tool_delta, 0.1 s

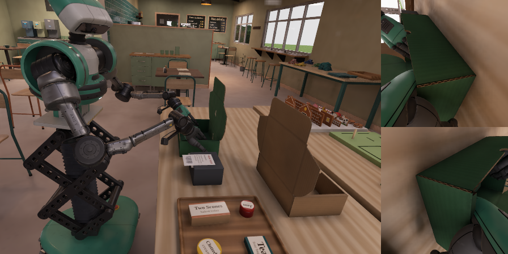R 87 484 871, 74 66 -13, -14 34 93, 54, tips 15 13 124, 20 83 125, 4 80 125, -12 81 122, -27 83 109. L 34 486 1130, 69 71 13, -11 -8 99, 40, tips 15 -19 124, 21 -74 125, 4 -74 125, -13 -75 121, -28 -77 109. Base. Camera 1315, 2 39 92, 100 -5 0

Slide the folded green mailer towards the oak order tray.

R495496490497503503502t500500500i501506500m500501501r500500500l500500500 L493501490501502501499t500500500i500500500m500500500r500500500 B500500500
